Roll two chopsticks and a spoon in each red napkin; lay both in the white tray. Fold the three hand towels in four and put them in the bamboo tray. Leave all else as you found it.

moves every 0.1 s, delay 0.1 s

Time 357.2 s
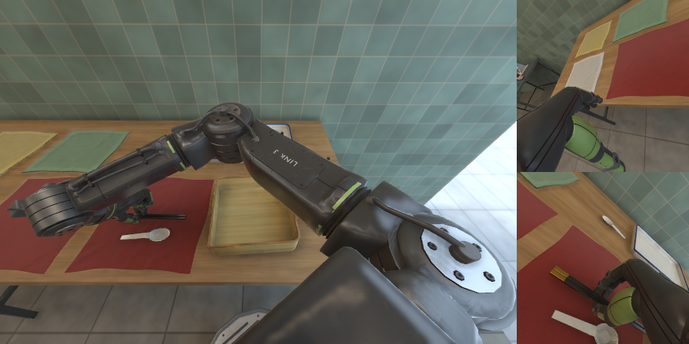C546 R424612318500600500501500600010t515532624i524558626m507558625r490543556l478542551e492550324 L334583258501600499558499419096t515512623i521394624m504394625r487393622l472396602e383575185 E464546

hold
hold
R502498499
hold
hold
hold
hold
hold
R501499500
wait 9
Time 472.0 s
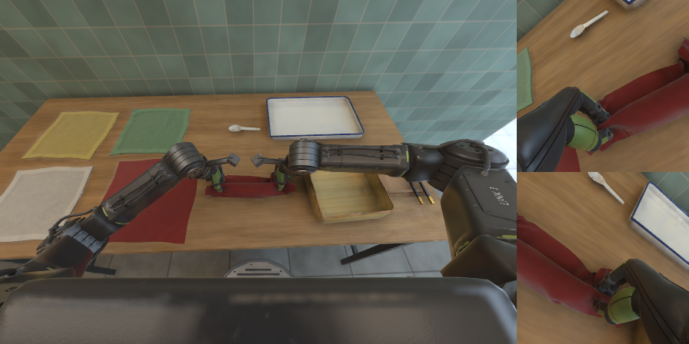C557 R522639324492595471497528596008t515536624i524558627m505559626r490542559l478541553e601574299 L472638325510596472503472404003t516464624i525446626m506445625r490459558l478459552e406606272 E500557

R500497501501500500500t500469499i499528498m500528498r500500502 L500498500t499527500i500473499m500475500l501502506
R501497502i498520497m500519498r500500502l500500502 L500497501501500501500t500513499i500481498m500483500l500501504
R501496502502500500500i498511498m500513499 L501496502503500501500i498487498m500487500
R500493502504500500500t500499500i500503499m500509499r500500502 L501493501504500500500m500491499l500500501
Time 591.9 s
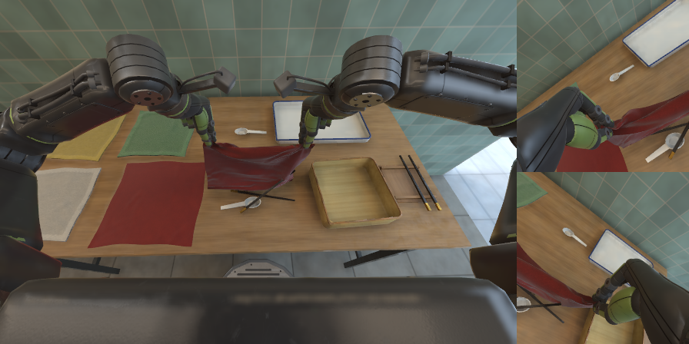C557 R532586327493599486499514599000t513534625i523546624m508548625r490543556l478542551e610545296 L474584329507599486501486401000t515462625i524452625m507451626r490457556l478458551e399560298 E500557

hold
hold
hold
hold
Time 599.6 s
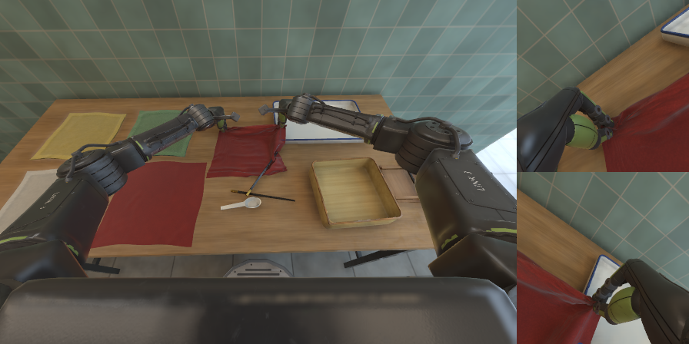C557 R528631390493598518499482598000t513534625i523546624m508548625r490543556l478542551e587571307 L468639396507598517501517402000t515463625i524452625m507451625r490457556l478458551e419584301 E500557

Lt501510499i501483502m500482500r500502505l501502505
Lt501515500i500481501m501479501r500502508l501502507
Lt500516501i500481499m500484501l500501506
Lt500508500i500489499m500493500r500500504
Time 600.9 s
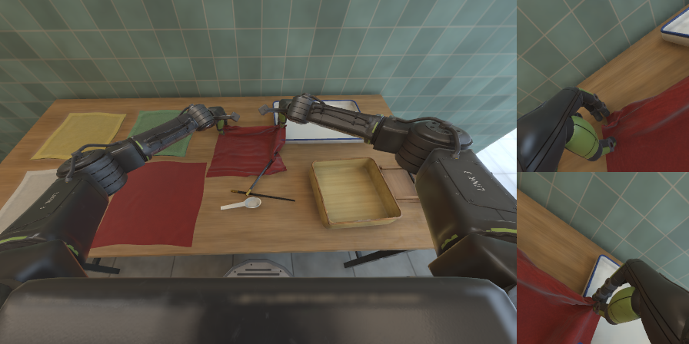C557 R528631390493598518499482598000t513534625i523546624m508548625r490543556l478542551e587571307 L468639396507598517501517402034t515478624i524428626m506429625r490460566l479461559e419584301 E500557

L500490499
L500490499
hold
hold
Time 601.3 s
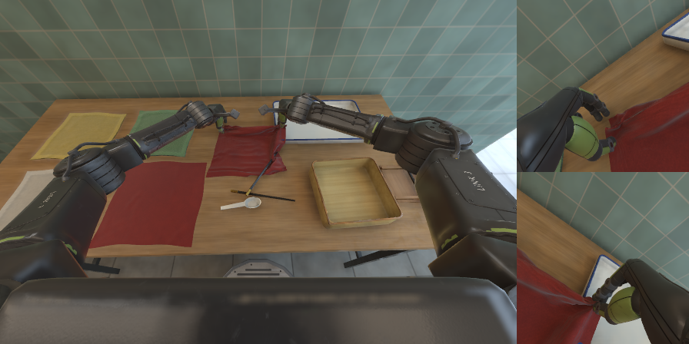C557 R528631390493598518499482598000t513534625i523546624m508548625r490543556l478542551e587571307 L468636396507598517501517402034t515478624i524428626m506429625r490460566l479461559e418582302 E500557

hold
L503491491500502500500
L505483482499505499500
L505479478499506499500
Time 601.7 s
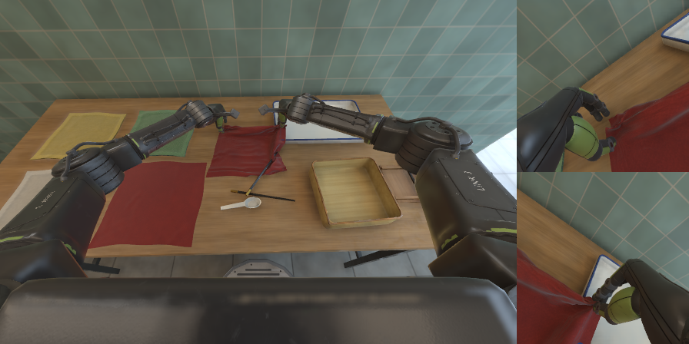C557 R528631390493598518499482598000t513534625i523546624m508548625r490543556l478542551e587571307 L468635395507598517500517401034t515478624i524428626m506429625r490460566l479461559e417582301 E500557

L506480476499507499500e483489496
L507483475498508500500e484490495
L508487474498509500500e486493494
L509493472498510499500
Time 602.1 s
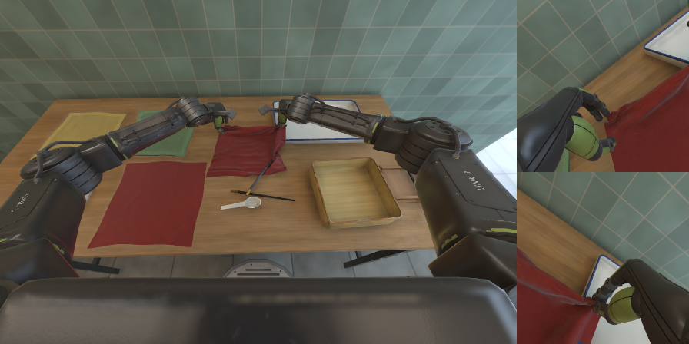C557 R528631390493598518499482598000t513534625i523546624m508548625r490543556l478542551e587571307 L471627385510598515489516402034t515478624i524428626m506429625r490460566l479461559e408578298 E500557

L510497471498511500500
L511499470498511500500
L512499470498512500500
L513499469498513500500
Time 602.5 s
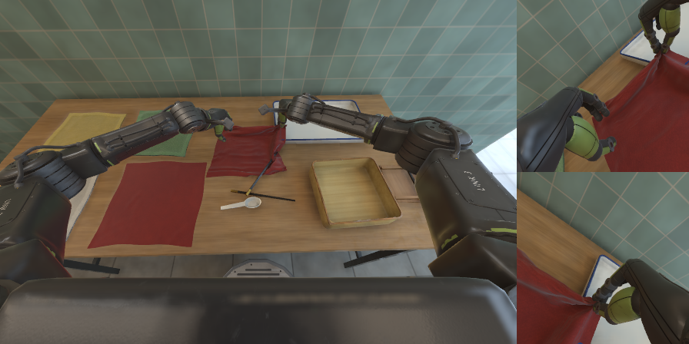C557 R528631390493598518499482598000t513534625i523546624m508548625r490543556l478542551e587571307 L475626371512599510472513405034t515478624i524428626m506429625r490460566l479461559e401577294 E500557

L514498469498513500500
L514499469498513501500
L514499469498513501500
L515499470498514501500
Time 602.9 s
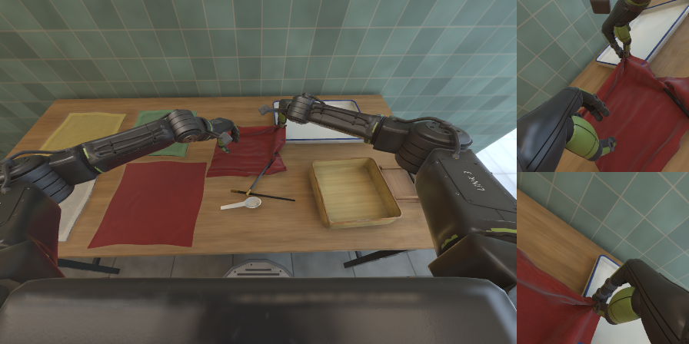C557 R528631390493598518499482598000t513534625i523546624m508548625r490543556l478542551e587571307 L481626359512599505455510411034t515478624i524428626m506429625r490460566l479461559e399577292 E500557

L516499470498514501500e498495501
L516499471499514501500e499495502
L515500472499514501500
L515500472498514501500
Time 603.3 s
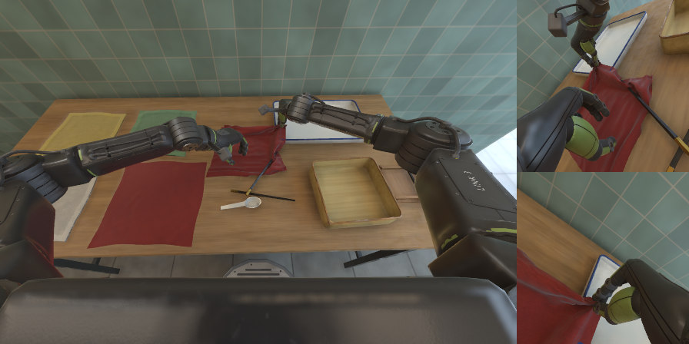C557 R528631390493598518499482598000t513534625i523546624m508548625r490543556l478542551e587570307 L488626344511599500435507424034t515478624i524428626m506429625r490460566l479461559e398575292 E500557

L515500474499513501500
L515500476499512501500
L513500478499511501500
L508499486499507500500
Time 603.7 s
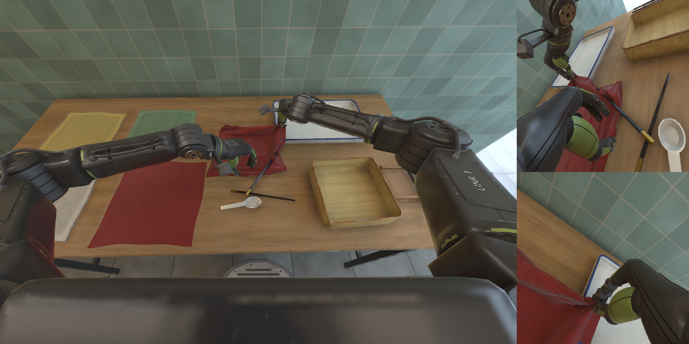C557 R528631390493598518499482598000t513534625i523546624m508548625r490543556l478542551e587570307 L494626333508600496422504438034t515478624i524428626m506429625r490460566l479461559e399575293 E500557

hold
L500500499500500500500
hold
L500499499
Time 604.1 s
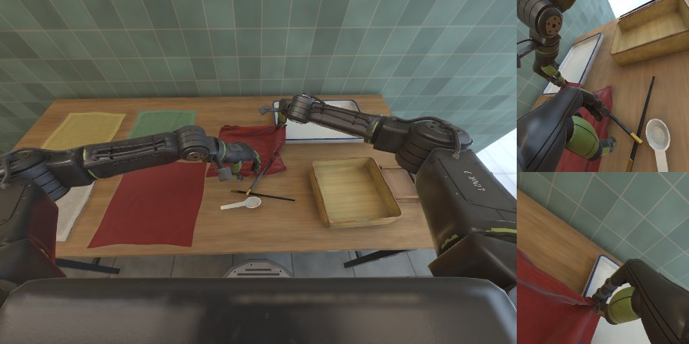C557 R528631390493598518499482598000t513534625i523546624m508548625r490543556l478542551e587570307 L495626331508600495419504441034t515478624i524428626m506429625r490460566l479461559e399575293 E500557

L501499499500501500500t500496500i500504500m500504500
L502499499501505501500t500495499i499503499m500502499
L503499499501509501500t500497500i500503500m500503500
L504499498501512501500t500495499i499503499m500502499r500500499
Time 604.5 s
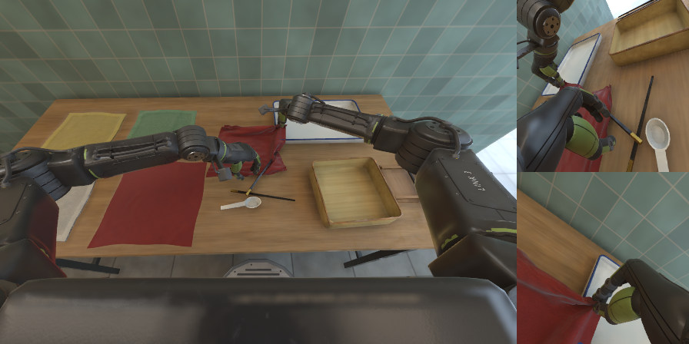C557 R528631390493598518499482598000t513534625i523546624m508548625r490543556l478542551e587570307 L495627331507600496417504444029t515475624i524431625m506431625r490460566l479461559e400574294 E500557

L504499498502513501500t500500501i500501500m500501500r500500501
L504500498502514501500t500496500i500502500m500502500r500500499
L504500498502514501500t500502501i500499501m500499501r500500501
L503500498502514501500m500500501
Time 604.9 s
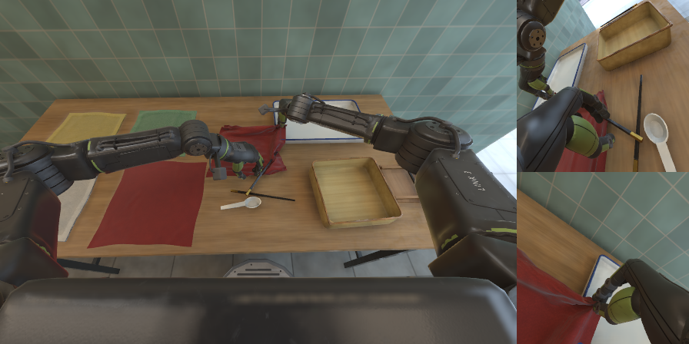C557 R528631390493598518499482598000t513534625i523546624m508548625r490543556l478542551e587570307 L497627330505600496408503462024t515472624i524433625m506433625r490460566l479461559e401573296 E500557

L503501498502515501500
L503502498501516501500
L503502499501516501500
L503502499502515501500
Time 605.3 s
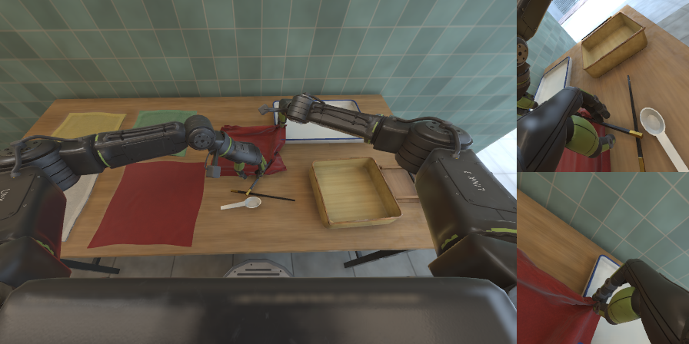C557 R528631390493598518499482598000t513534625i523546624m508548625r490543556l478542551e587570307 L498628330503600497401502484026t515474625i523432626m506433626r490460567l479461559e404572298 E500557

L503503498502515501500
L503503498501515501500
L502503498501515501500
L501504498501515501500
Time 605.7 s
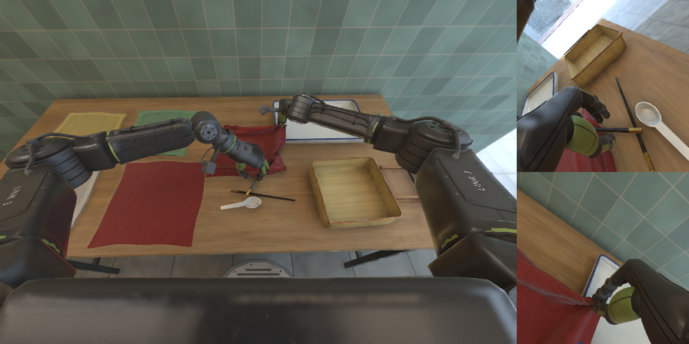C557 R528631390493598518499482598000t513534625i523546624m508548625r490543556l478542551e587570307 L499629330501600499401501510026t515474625i523432626m506433626r490460567l479461559e409574301 E500557

L501505499501514501500e511501506
L501505499501514500500
L501505499501513500500
L500506498500512501500
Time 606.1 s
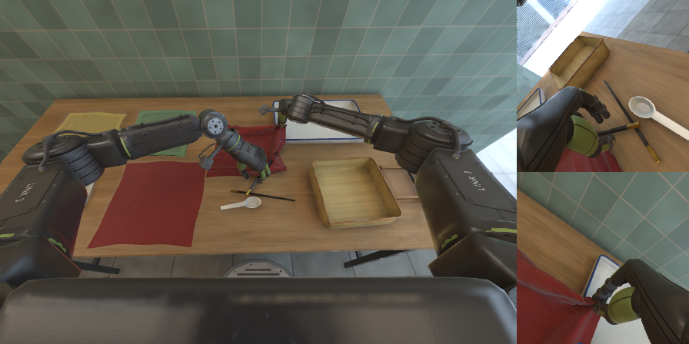C557 R528631390493598518499482598000t513534625i523546624m508548625r490543556l478542551e587570307 L500631330500600500405501530026t515474625i523432626m506433626r490460567l479461559e412574303 E500557

L500506499500512501500
L500510499500511500500
L500513499501509500500
L500508499500505500500
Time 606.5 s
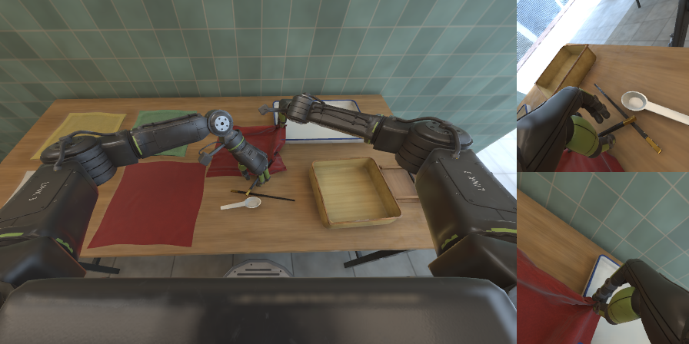C557 R528631390493598518499482598000t513534625i523546624m508548625r490543556l478542551e587571307 L500635330500600500411500547026t515474625i523432626m506433626r490460567l479461559e417577304 E500557

L500502499
hold
hold
hold
L500501499501500500500
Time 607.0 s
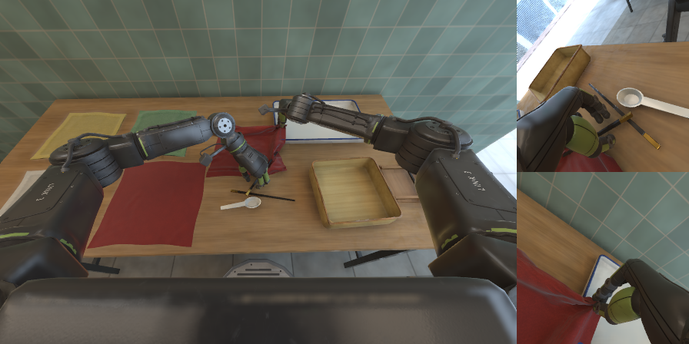C557 R528631390493598518499482598000t513534625i523546624m508548625r490543556l478542551e587571307 L500637330500600499414500550026t515474625i523432626m506433626r490460567l479461559e419578304 E500557

L500504498
L501505498
L501504499
L501504498
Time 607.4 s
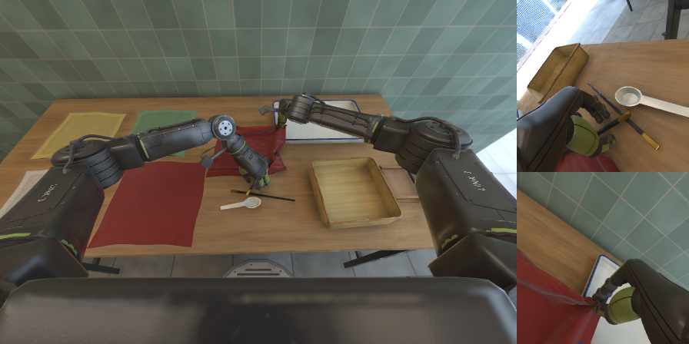C557 R528631390493598518499482598000t513534625i523546624m508548625r490543556l478542551e587571307 L500639329500600500414500551026t515474625i523432626m506433626r490460567l479461559e419579304 E500557

L501505498501500501500
L501504499
L500501499
L499499499t499500500
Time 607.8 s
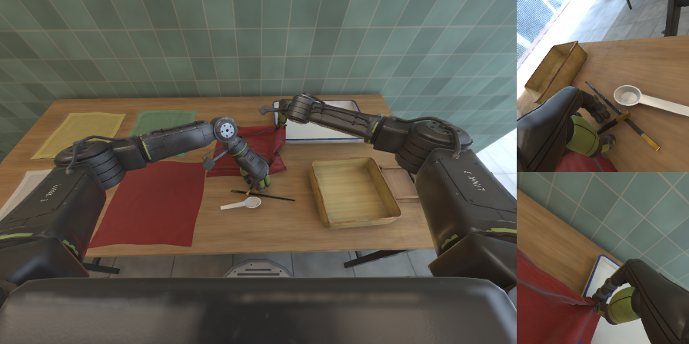C557 R528631390493598518499482598000t513534625i523546624m508548625r490543556l478542551e587571307 L501641329499600501414499551027t516474625i523433626m506433626r490460567l479461559e420580304 E500557

hold
hold
hold
Li501501499
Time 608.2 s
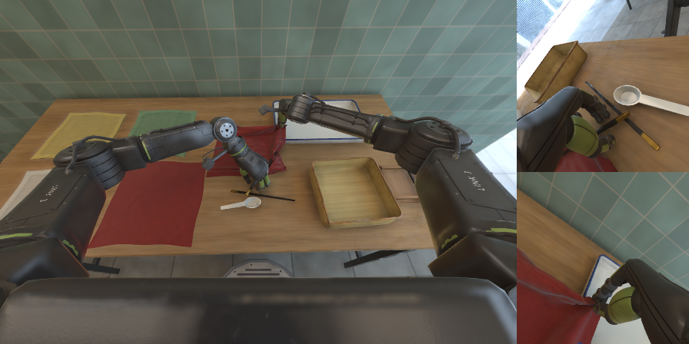C557 R528631390493598518499482598000t513534625i523546624m508548625r490543556l478542551e587571307 L500641329499600501414499551027t515474625i523432626m506433626r490460567l479461559e419579304 E500557

hold
Lt500494500i500506500m500506500
Li500504501
Lt500494499i500504500m500506499
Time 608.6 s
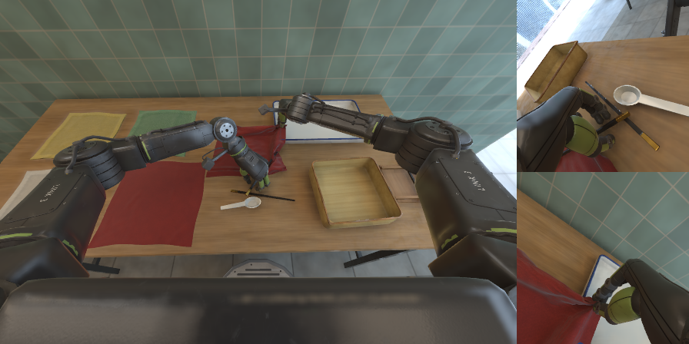C557 R528631390493598518499482598000t513534625i523546624m508548625r490543556l478542551e587571307 L500641329499600501414499550021t515472625i524436625m506436626r490460567l479461559e419579304 E500557

Lt500494500i500506500m500506500
Lt500495500i500506500m500505500
Lt500496500i500506500m500505500
Lt500494500i500507500m500506500
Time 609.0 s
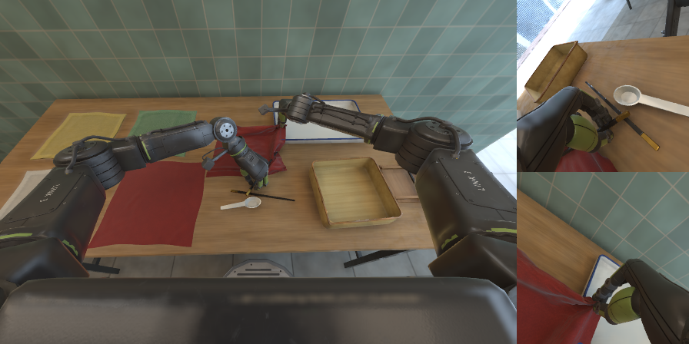C557 R528631390493598518499482598000t513534625i523546624m508548625r490543556l478542551e587571307 L500641329499600501414499550008t515465625i524442626m506443626r490460567l479461559e419579304 E500557

Lt500499500i500506500m500501500
Lt500495498i499502498m500502498r500500499
Lt501490496i498502498m499504497r500500497l500499498
Lt502485495i498503498m499506497l501500497
